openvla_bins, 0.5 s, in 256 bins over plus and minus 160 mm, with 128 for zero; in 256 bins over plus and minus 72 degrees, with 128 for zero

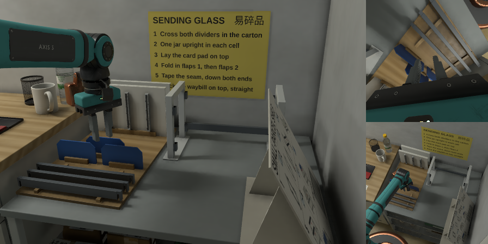R -217 33 929, 2 93 36, -72 27 -64, 29. Base. Camera 509, -2 -93 -36

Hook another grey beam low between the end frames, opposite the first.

86 163 138 127 86 112 68 128 128 128
